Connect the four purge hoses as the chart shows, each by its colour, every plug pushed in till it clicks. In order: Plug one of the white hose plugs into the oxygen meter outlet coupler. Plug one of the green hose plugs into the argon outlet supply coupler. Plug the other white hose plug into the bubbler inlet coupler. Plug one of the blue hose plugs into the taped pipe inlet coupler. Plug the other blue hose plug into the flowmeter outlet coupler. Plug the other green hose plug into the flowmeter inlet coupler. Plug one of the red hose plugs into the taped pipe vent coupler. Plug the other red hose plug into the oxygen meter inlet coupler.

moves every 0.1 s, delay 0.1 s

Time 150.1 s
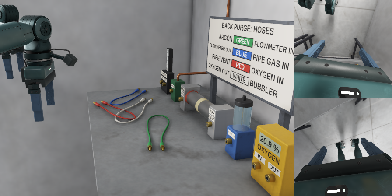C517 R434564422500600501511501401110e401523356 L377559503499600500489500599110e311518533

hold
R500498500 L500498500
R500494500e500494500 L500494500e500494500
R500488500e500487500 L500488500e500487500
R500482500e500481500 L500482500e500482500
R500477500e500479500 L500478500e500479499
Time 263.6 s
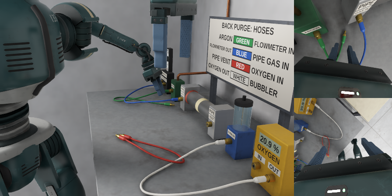C517 R516522379501600501456501410110e453480341 L518595558540591485465500407029e428512555

L501502500
hold
hold
L504504498
L508509497
L511514496
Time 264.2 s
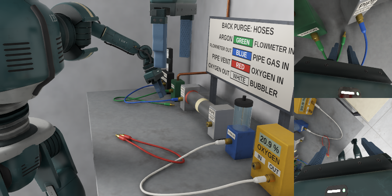C517 R516522379501600501456501410110e453480341 L519598557540590485464500407029e430513555

L512517495500499500500
L510517495
L506514498
L503510499
L501507500
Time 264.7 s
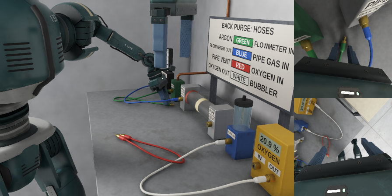C517 R516522379501600501456501410110e453480341 L524606555540591485465500407029e438516556

L500504500
hold
hold
L500501500500500501471
hold
hold
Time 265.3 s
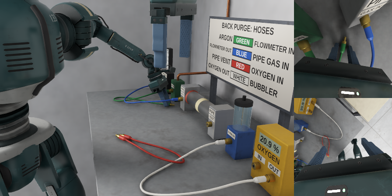C517 R516522379501600501456501410110e453480341 L524607555540591485465500406028e439516556

hold
hold
hold
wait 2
L498497500
L495491501
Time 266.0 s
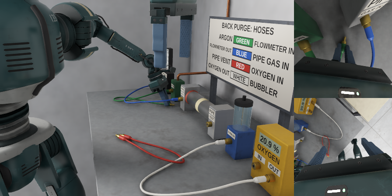C517 R516522379501600501456501410110e453480341 L524607555539591485465500406013e439516556

L492482505e483498499
L489474509500499500500
L486470517500495500500
L484470527500492500500
L482472537500490500500
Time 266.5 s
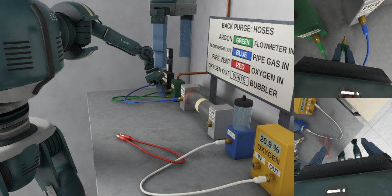C517 R516522379501600501456501410110e453480340 L520597559540591486468500405013e431513555

L481476544499488500500
L480484548500486500500e485500496
L480491550500486500500
L480496551500487500500
L479500552501487500500
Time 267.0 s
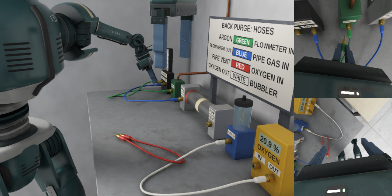C517 R516522379501600501456501410110e453480341 L509586583542591495490499401013e422512553

L479502551501487501500
L481503549500487501500
L489507540500488500500
L498513530501490500500
L507518518501492501500
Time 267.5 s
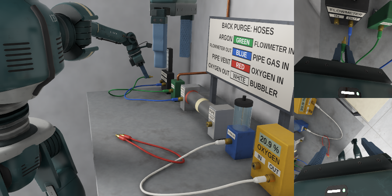C517 R516522379501600501456501410110e453480341 L499587608542591505514499401013e425516554

L514521509501494501500
L514519504501496500500
L510513503
L505506502500499500500
L503502501
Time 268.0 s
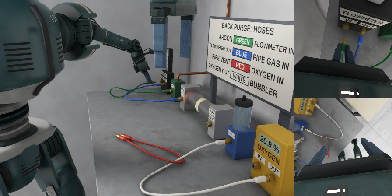C517 R516522379501600501456501410110e453480341 L505596614541591510523500403013e434521556

hold
hold
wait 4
L502499501
L505499502
L507499503
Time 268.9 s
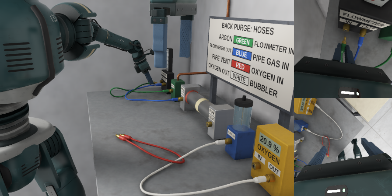C517 R516522379501600501456501410110e453480341 L506596614540591510524500403013e436521556

L507499504500500501500
L507499503
L508499502
L508500502
L508500502
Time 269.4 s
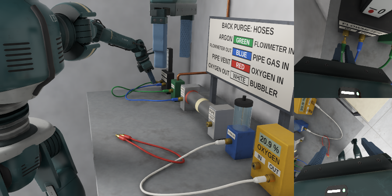C517 R516522379501600501456501410110e453480341 L509596616540591510524500403013e440522556

L509500502
L512500502
L514500503
L515500503
L516501503
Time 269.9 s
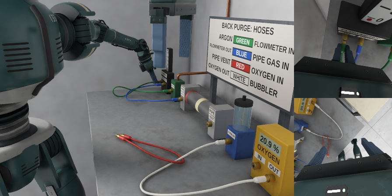C517 R516522379501600501456501410110e453480341 L512596617538592509524500403013e445523556

L516501503
L514501503
hold
hold
L513501502
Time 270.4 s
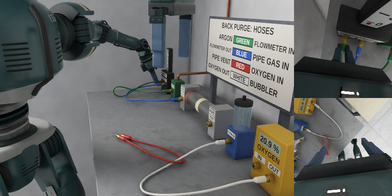C517 R516522379501600501456501410110e453480341 L513596617537592508524499403013e448524556

L510501502
L506501501
L502501500
L499500499e489502500
L498500499
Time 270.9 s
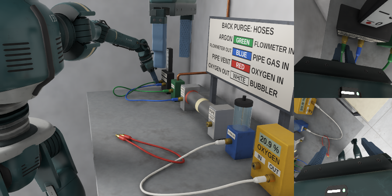C517 R516522379501600501456501410110e453480341 L513596617539592509524500403013e445523556

hold
hold
hold
L500500499
L502500500500501500515
hold
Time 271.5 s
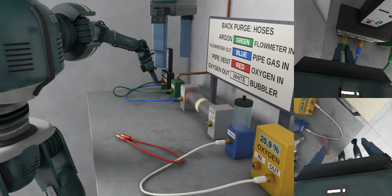C517 R516522379501600501456501410110e453480341 L513596617540591510524500403013e444524556

hold
L500500500
L499499500
L498495499
L496491499
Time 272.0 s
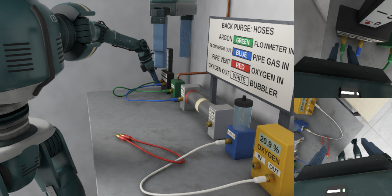C517 R516522379501600501456501410110e453480341 L513595617540591510523500403028e444524556

L492483498
L488476495
L482473487
L477474479
L473476471e455476491
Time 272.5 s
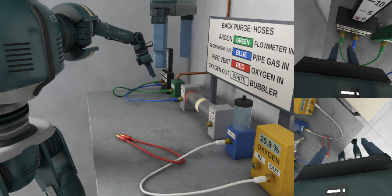C517 R516522379501600501456501410110e453480341 L506585613540591510524500403028e435516556

L470477466e454475487
L470479464e455477483
L473481466e463476482
L480486474e484461484
L488491484e507447487
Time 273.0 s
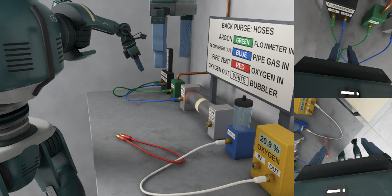C517 R516522379501600501456501410110e453480341 L492574595540591510524500403028e412502548

L494496493500500500500e513461492
hold
hold
hold
hold
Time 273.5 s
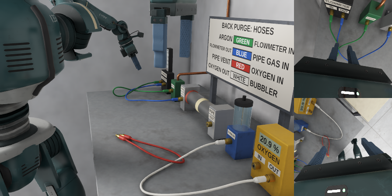C517 R516522379501600501456501410110e453480341 L489572592540591510524500403028e415487544

B500499506
B499498515
B498498526
B498497537
B498496547
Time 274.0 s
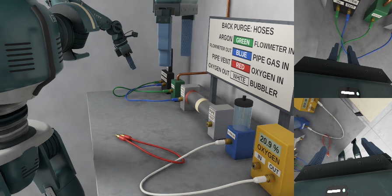C517 R518522384501600501461501408110e456480342 L480572596539591512529500404028e409488544

B498495556
B497494563
B496493569
B496493574
B497493578
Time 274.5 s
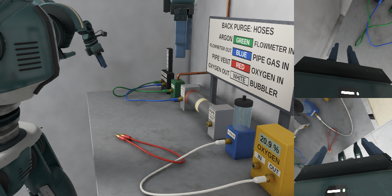C517 R524522409500600501483501401110e472480353 L438572606536591521550500413028e383488540

B497493579
B496493580
B496493580
B496493576
B497493572
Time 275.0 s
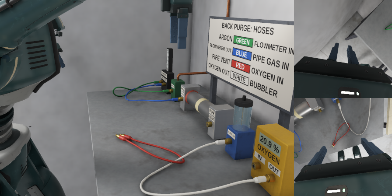C517 R522522441500600501513501401110e489480372 L383572604528591530573500432028e350488525

B497494567
B497495560
B497496552
B498496543
B499497533
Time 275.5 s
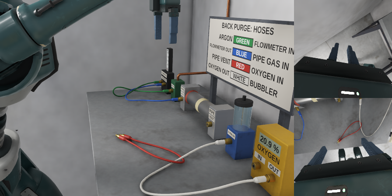C517 R515522465500600501535501406110e499480391 L342572592521591536587500450028e326488506

B499498522
B499499511
hold
hold
hold
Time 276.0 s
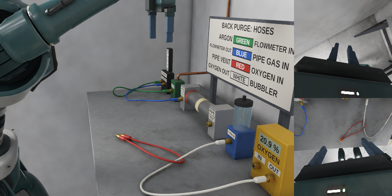C517 R512522470500600501540501408110e501480397 L332572588519591537589500455028e320488500

hold
hold
R498507499500503501460
R495516498499506502460
R492528496498511505460
R488539495498515507460
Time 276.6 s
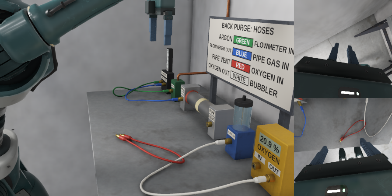C517 R511525470499600500536501407097e502482396 L333572588518591537589500455028e320488500

R486547494498518508460
R485549494499519508460
R484550495499519509460e510521490
R484550495500519509466
R484549495500520509500
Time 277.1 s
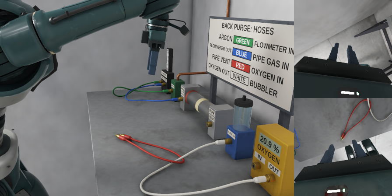C517 R504549467484599500504501400052e507492392 L333572588518591537589500455028e320488500

R485550495501520509500
R485550496502519508500
R485549496503519508500e506525487
R485547497503518508500
R486544499503517507500
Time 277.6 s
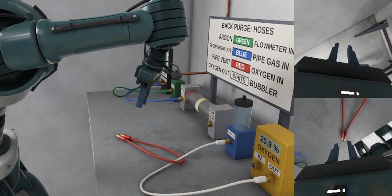C517 R496576464470595511468500405027e512506386 L333572588518591537589500455028e320488500

R487537502503514505500
R489530504502510504500
R492521504501506503500
R495514504501504501500
R497507502501502500500
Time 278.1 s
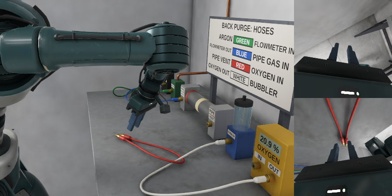C517 R489595465464591521448499415027e513518384 L333572588518591537589500455028e320488500

hold
R500500500
hold
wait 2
R504503500
R509508500500501500500
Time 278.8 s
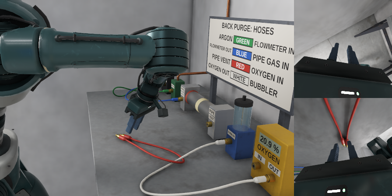C517 R489597466464591523446500416027e513519384 L333572588518591537589500455028e320487500

R511512500
R511514500500502500500
R506514500
R501513500
R497509498
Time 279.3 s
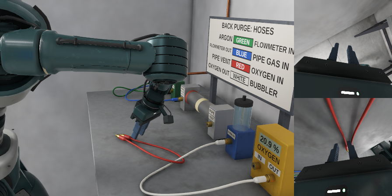C517 R493603466465591524444500417027e512523385 L333572588518591537589500455028e320488500

R495505496500500500500
R495502495
R496501497
R496500502
R496499507
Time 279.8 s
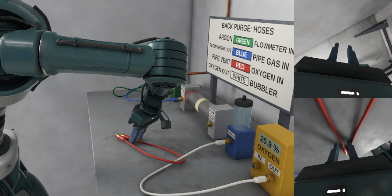C517 R491606464465591524444500417027e512524384 L333572588518591537589500455028e320488500

R494500510
R492500509e499497511
R491500508
R491500507
R492501505
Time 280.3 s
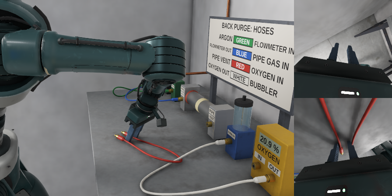C517 R488605469465591524444500417027e512524388 L333572588518591537589500455028e320488500

R494501504
hold
R499500501
R500500500500500500472
hold
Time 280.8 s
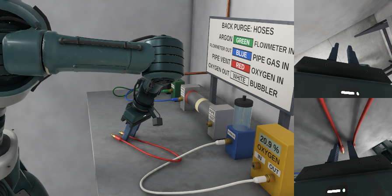C517 R485606470465591523444500417027e511524390 L333572588518591537589500455028e320488500

hold
hold
hold
hold
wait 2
R500495500
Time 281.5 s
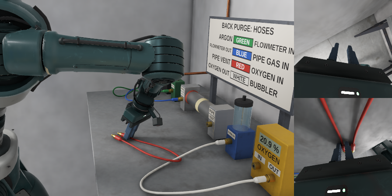C517 R485606470465591523444500417012e511524390 L333572588518591537589500455028e320488500

R500489500
R501481500500501500500
R502476500500503500500
R505475500500508500500
R509478501500514500500
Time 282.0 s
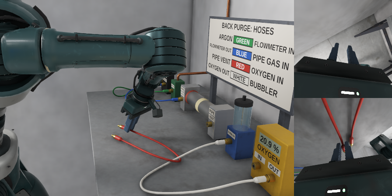C517 R486597470466591525441500419012e512519389 L333572588518591537589500455028e320488500

R512483501500520500500
R515486501500524500500
R517488501500526500500
R518488500500527500500e498475495
R518489500500527500500e497475498
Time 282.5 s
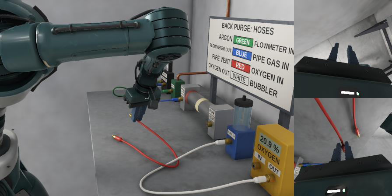C517 R493589471478591536414500449012e513510383 L333572588518591537589500455028e320488500

R519489500499527499500e497478497
R519492499499527499500e496480501
R520494499500527500500e495479504
R521497499500528500500e496484504
R522499498500528500500e496487506
